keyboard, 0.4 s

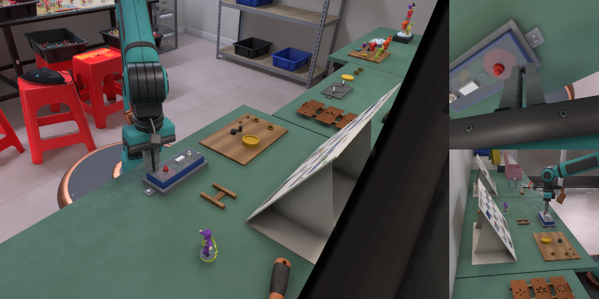R -148 517 652, 0 100 0, -84 0 -55, 7. Camera 570, 4 57 82, 100 -6 0

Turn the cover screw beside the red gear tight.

> q6 z15
